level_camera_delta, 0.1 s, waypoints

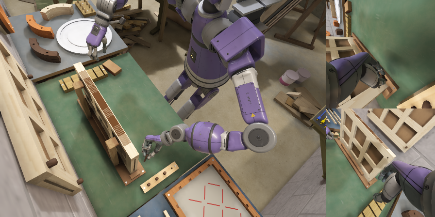R -206 676 675, 0 100 0, -49 0 -87, 44, tips 15 17 124, 24 76 125, 7 76 125, -10 40 66. L 59 860 243, -33 69 -65, 59 -38 -71, 7, tips 15 -36 125, 24 -59 126, 6 -57 125, -10 -42 58. Base. Camera 927, 13 85 50, 99 -15 0

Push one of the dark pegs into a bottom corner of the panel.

R500500500500500500501t500499500i501501500r500500499 L494506496479514514493t501492498i499506498m501502499r500500500 B500500500
